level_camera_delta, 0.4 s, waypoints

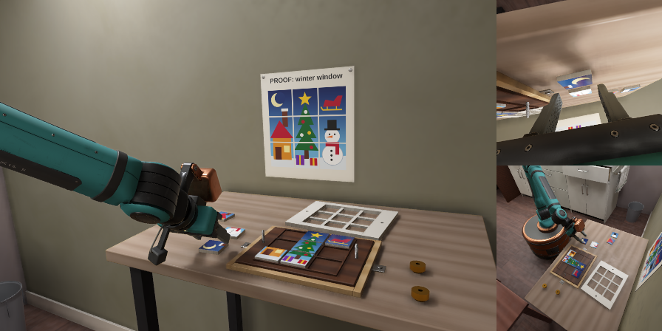R -97 293 712, 31 64 70, -91 0 41, 57. Camera 326, -1 20 98, 100 6 0

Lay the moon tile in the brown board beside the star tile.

R501512503500500500500
